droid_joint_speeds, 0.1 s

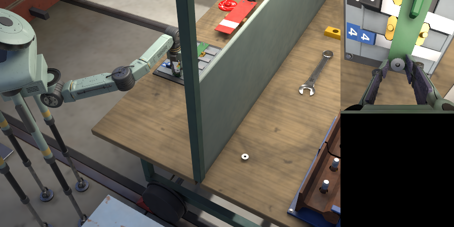R joints 16 98 -86 56 -85 97 -20, 875 138 56, 1 1 -100, 87 -50 0, 40. Torso joints 602. Base. Camera 618 -1542 1507, 7 68 -73, 97 -21 -10

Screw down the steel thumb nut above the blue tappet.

[0.02, -0.01, 0.02, 0.01, 0.00, 0.01, -1.26, 0.67, 0.000, 0.000, 0.000, 0.00]
